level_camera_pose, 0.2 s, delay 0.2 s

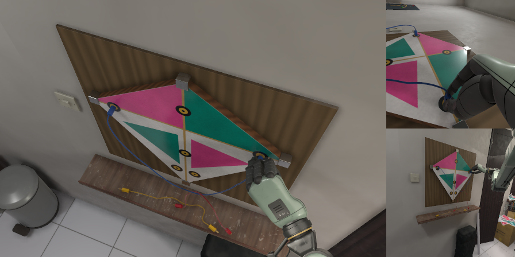R 164 801 385, 0 35 94, -69 -68 26, 0, tips 17 44 148, 22 68 150, 8 54 76, -14 52 68. Camera 2106, 0 85 52, 100 0 0
R541700346500535594431432526000t500500500i500500500m500500500r500500500

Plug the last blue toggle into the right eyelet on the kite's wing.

R542701350499535594431432525000t508532487i505468484r500499501
